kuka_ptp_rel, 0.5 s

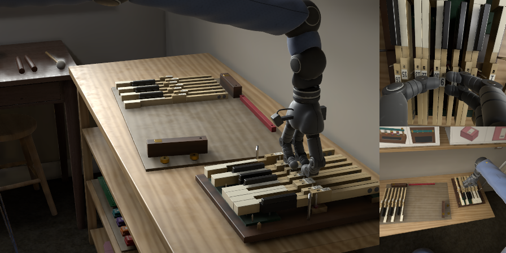R joints 106 52 -129 62 -69 21 11, 859 -707 67, 2 2 -100, 1 100 2, 9, tips 0 -17 159, 15 15 160, -15 15 160. Torso joints 677. Base. Camera 173 -1884 714, 30 88 -37, 94 -33 -1

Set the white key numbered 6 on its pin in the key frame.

PTP_REL {A1 0.74, A2 0.16, A3 0.19, A4 0.63, A5 -0.74, A6 -0.21, A7 0.18}
GRIP(13.7)
